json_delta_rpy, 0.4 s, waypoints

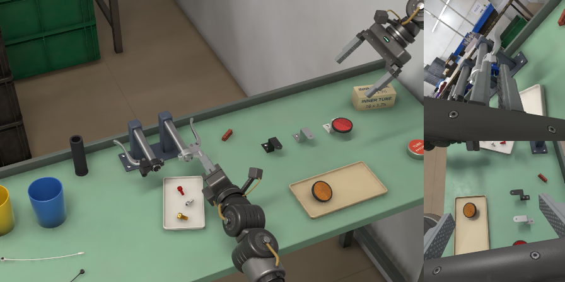R 411 -474 294, 56 48 -68, 75 -64 16, 110. L 696 -250 110, 70 -71 -4, -33 -27 -91, 11. Camera 251 867 1305, 26 -68 -68, -93 -36 0

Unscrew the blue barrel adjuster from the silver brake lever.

{"right": {"position": {"x": -0.9, "y": 0.8, "z": 0.7}}, "left": {"position": {"x": -1.1, "y": -0.4, "z": -0.1}, "rotation": {"roll": 7.2, "pitch": -6.3, "yaw": -0.8}, "grip": 0.23}}
